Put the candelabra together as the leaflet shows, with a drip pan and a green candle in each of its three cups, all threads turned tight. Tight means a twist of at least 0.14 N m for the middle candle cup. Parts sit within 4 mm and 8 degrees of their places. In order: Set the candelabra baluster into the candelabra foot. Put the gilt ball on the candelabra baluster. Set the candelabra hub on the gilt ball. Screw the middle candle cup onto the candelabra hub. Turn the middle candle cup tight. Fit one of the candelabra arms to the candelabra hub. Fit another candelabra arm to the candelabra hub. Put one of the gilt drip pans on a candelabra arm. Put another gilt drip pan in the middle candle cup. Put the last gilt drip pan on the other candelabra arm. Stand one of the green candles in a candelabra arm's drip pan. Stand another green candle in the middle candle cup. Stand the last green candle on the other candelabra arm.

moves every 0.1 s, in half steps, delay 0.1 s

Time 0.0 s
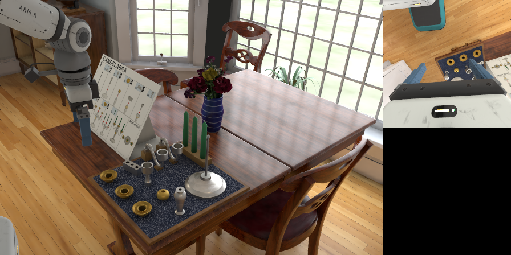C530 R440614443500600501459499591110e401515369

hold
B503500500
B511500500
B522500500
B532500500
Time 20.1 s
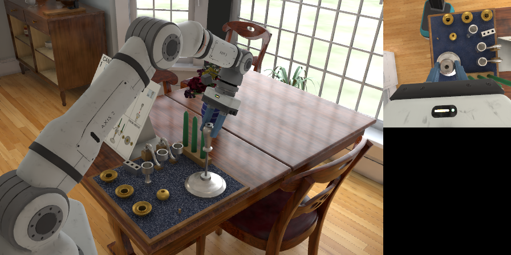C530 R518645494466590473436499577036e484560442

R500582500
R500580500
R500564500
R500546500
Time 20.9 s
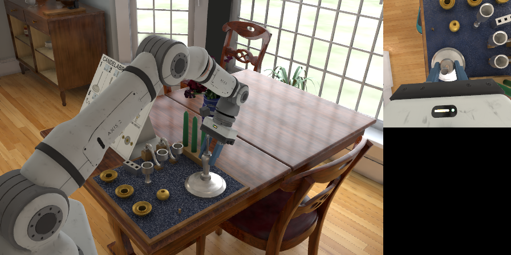C530 R518669495466590473436499577036e488570447

hold
hold
hold
hold
hold
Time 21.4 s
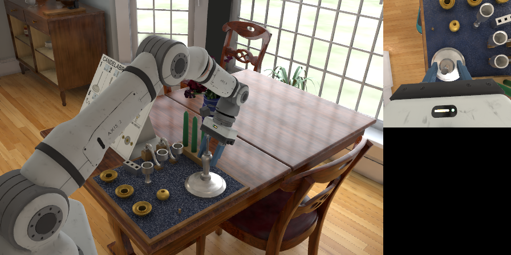C530 R518669495466590473436499577048e488570447

R500494500
R500472500
R500444500
R498408500
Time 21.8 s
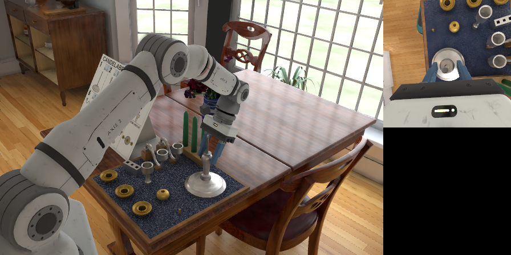C530 R518665495466590473436499577048e488569447

R493392497502500498510
R465416484507500493500
R433464467512500486500
R412520458515500481500
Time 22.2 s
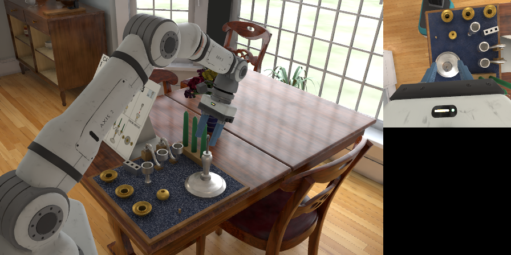C530 R514648493469592476436499577056e483557441

R409558457518500477500
R418586461520500476500
R427596466520500476500
R436602468518500477500
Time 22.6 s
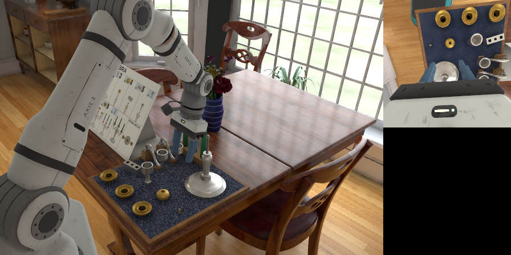C530 R497661484484598488436499577058e470542434

R443600473519500479500
R456580479515500483500
R469554487510500488500
R485528494505500493500
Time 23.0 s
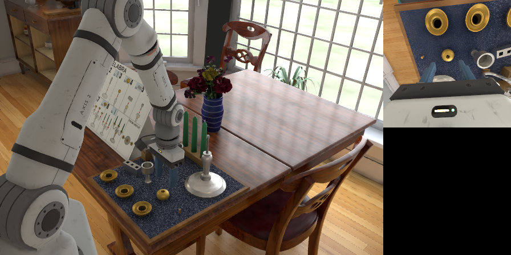C530 R487679479498600499436499577058e465541436

R491514497503500495500
R498506498
hold
hold
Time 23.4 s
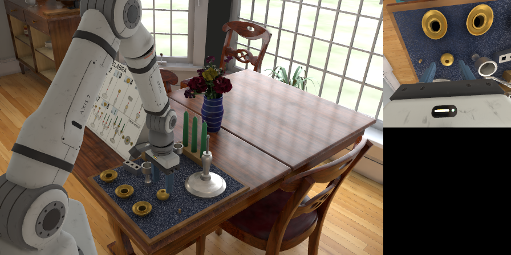C530 R485682479501600501436499577058e464542438

hold
R500522500
R500546500
R500556500
R500546500500500500460
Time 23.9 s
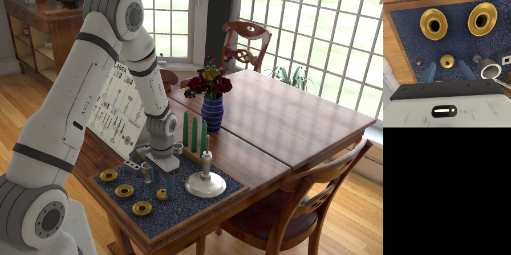C530 R485686479500600501436499577058e465545440

R500526500500500500460
R500510500500500500460
R500500500500500500460
R500498498500500500460
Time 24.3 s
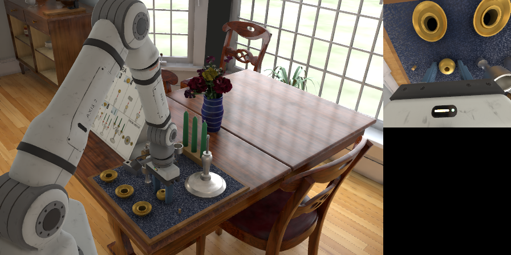C530 R485692479500600501436500577046e467549444

R500500500500500500490
R500494500500500500490
R500470500500500500490
R502440502
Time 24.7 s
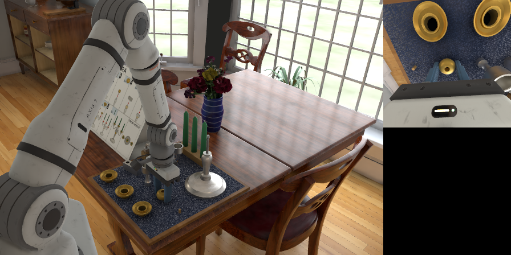C530 R485692479500600501436500577040e467549444

R520406509
R538384518
R553372525
R557374527
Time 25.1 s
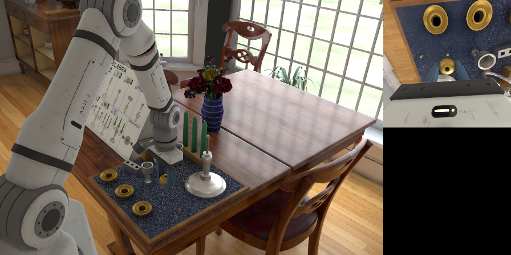C530 R490673481500600501436499577040e463537432

R564378530
R571386535
R584400540
R591420543
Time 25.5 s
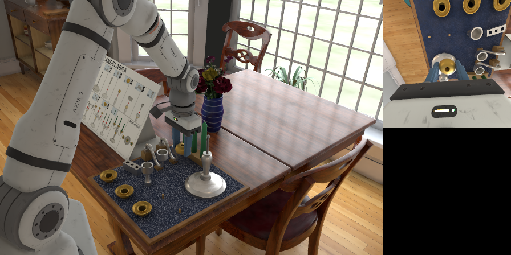C530 R501651486500600501436499577040e463533426

R579448537
R558470529
R533484517
R517492507
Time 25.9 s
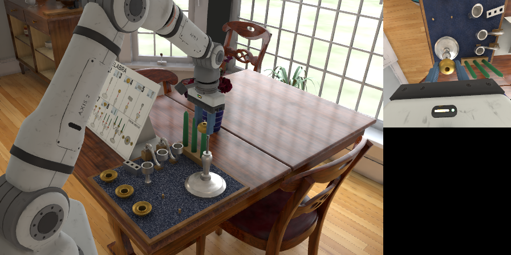C530 R516639494500600501436499577040e469536427

R507498503
hold
hold
hold
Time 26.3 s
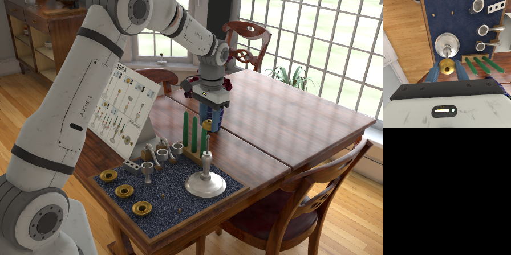C530 R519638495500600501436500577040e470537428

R500518500502500500500
R500534500
R500542500
R500532500
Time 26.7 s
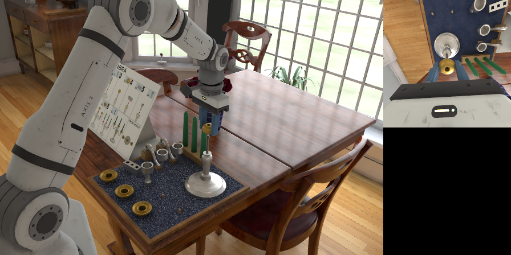C530 R519642495500600502436499577040e471538428

R500518498
hold
R500498500
hold
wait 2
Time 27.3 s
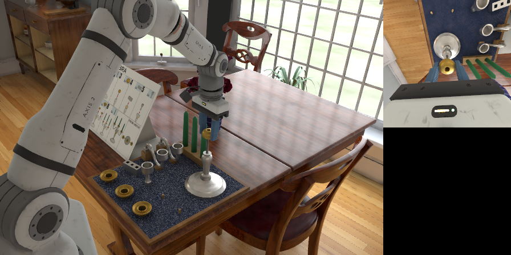C530 R519646495500600502436499577040e472539430

R500518500
R500540500
R500556500500500502500
R500554500
R500546500
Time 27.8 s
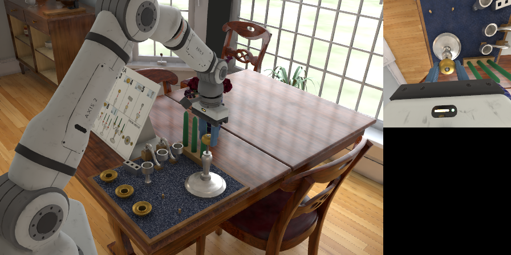C530 R519652495500600502436499577040e473542432

R500538500
R500522500
hold
hold
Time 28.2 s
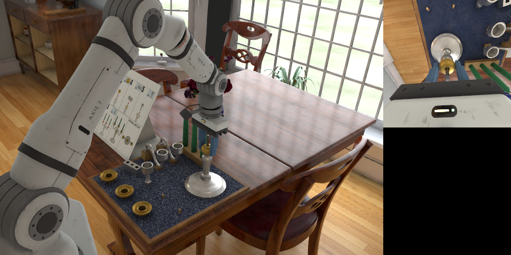C530 R519660495500600502436498577040e475545435

R500500500500500500511
hold
hold
hold
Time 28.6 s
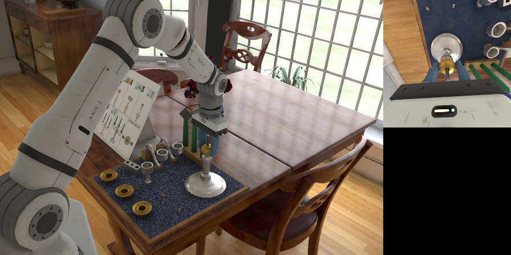C530 R519660495500600502436498577048e475545435

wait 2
R500484500
R500458500
R492426499500500500536
R476404502
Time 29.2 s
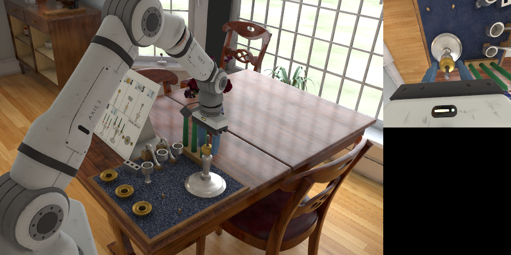C530 R519657495500600502436498577051e474544433

R442420508500496500500
R403464515500494500500
R373502518498492500500
R363516519498492500500
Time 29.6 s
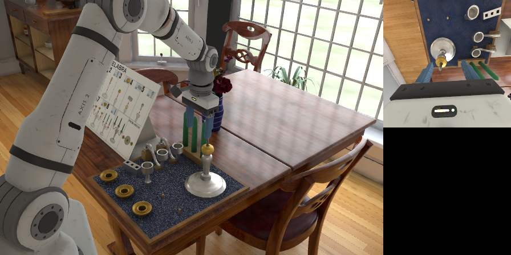C530 R508642497500600502435498576075e466536428

R363516519500490500500
R365520517500492500500
R368526521500492500500
R372538524500490502500
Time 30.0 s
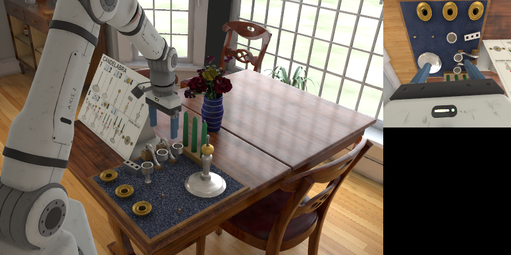C530 R481646500500600501430499572087e453532430

R387558529500490502500
R408584534500490502500
R442606538500490500500
R478620540500490500500
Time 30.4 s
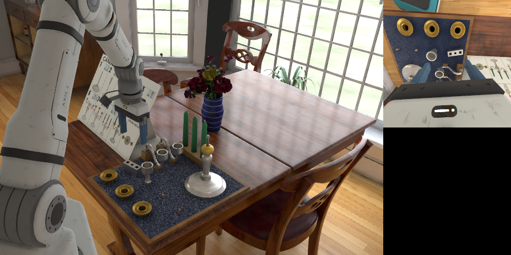C530 R456660507500600501425499566087e444539441

R502608534500492502500
R508582525500494502500
R507550515
R503526508
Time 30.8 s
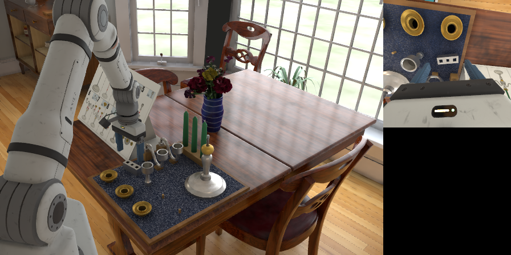C530 R456678512500600500422499563087e445550451

R503510504502500500500
R502504502
hold
hold
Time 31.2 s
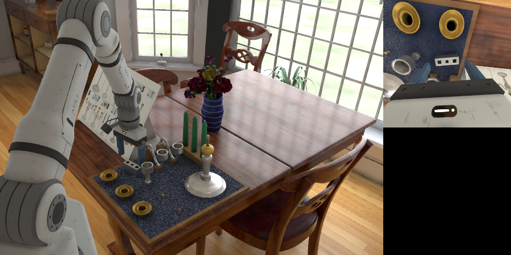C530 R456681513500600501422499562087e446552453

hold
hold
R500522500
R502542500
R502552500
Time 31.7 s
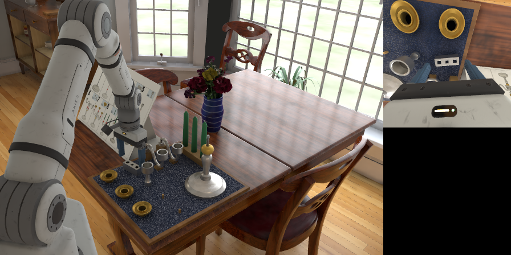C530 R456685513500600501422499562087e446555455

R500542502500500500460
R500526500500500500460
R500510500500500500460
R500500500500500500460
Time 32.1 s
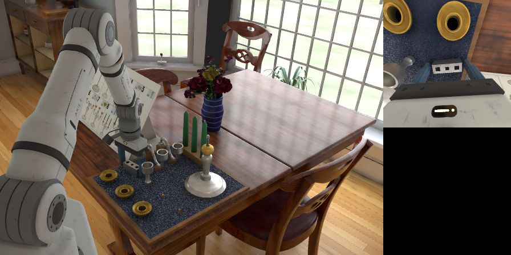C530 R456692514500600501422499562081e447559458

R500498500500500500460
R500500500500500500460
R500494500502500500490
R500472500500500500490
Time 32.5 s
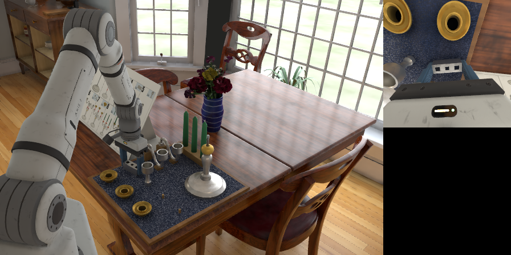C530 R456691514500600501422499562067e447558458

R504440499500500500490
R519406495500504500500
R536384488500506500500
R548374484500508500500
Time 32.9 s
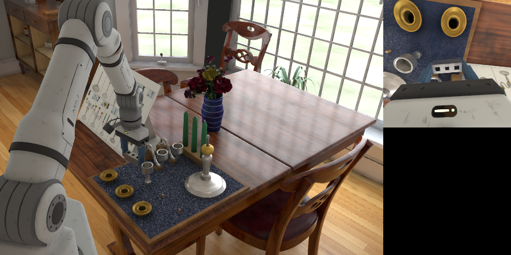C530 R459678513500600501423499564067e447552453

R556376482500508500500
R568384480500510500500
R581396476498510500500
R599414471498510500500
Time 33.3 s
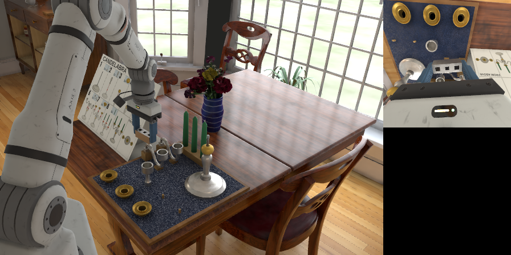C530 R471654509500600502427498568067e450539440

R612432467498510498500
R622452463500510498500
R625464460500510498500
R627474460500510500500
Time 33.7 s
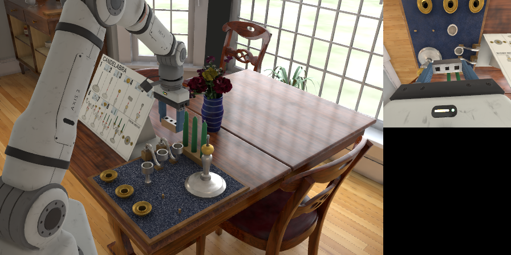C530 R493642503500600501432499573067e457535431

R622480463500508500500
R597486471500506500500
R564488481500504498500
R533492490
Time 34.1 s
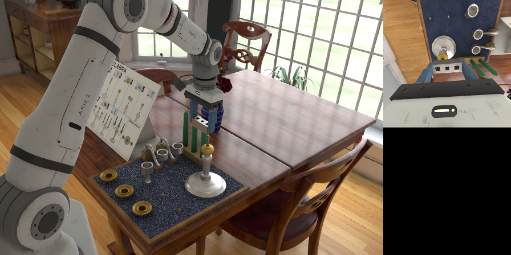C530 R515638496499600501436498576067e468536428

R517496495500502498500
hold
hold
hold
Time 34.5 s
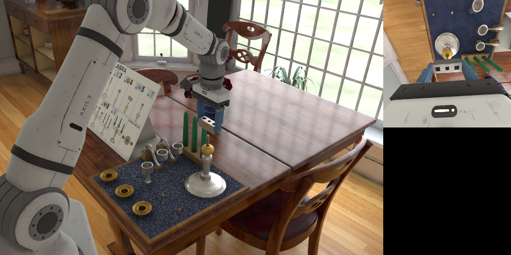C530 R519637495500600501436499577067e470537427

R500518500
R500534500
R500540500
R500530500
R500516498
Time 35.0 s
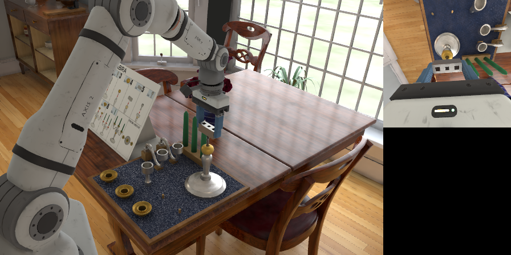C530 R519642495500600501436499577067e471538429

hold
hold
hold
hold
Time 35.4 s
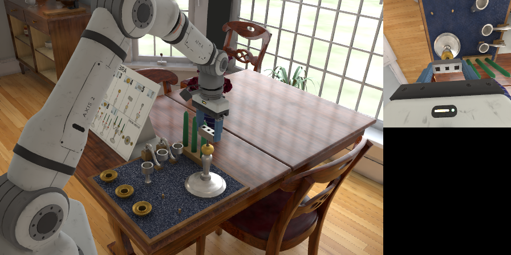C530 R519645495500600501436499577067e471539430

R500510500
R500520500
R500528500
R500532500
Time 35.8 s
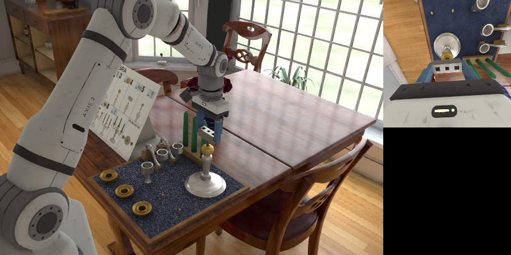C530 R519646495501600502436499577067e472540430

R500542500
R500550500
hold
R500500500500500500500
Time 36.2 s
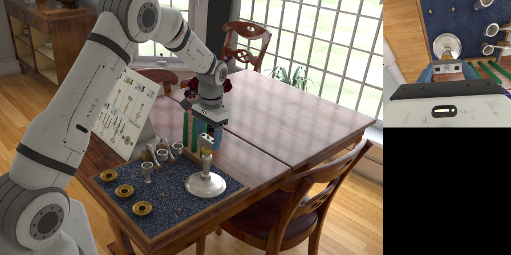C530 R519653495500600501437500577067e473542432

R500498500
hold
hold
R500498500500500500513
